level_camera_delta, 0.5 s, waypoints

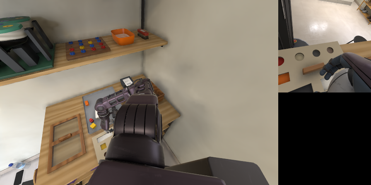R -179 636 245, 30 92 25, -30 34 -89, 32, tips 13 17 104, 20 62 105, 5 61 105, -8 34 56, -18 33 50. Base. Head -83 49. Camera 753, 0 75 66, 100 0 0

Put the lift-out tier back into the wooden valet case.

R508491465470424513501t500501500i500499500m500500500r500500499l500500500 B500500500
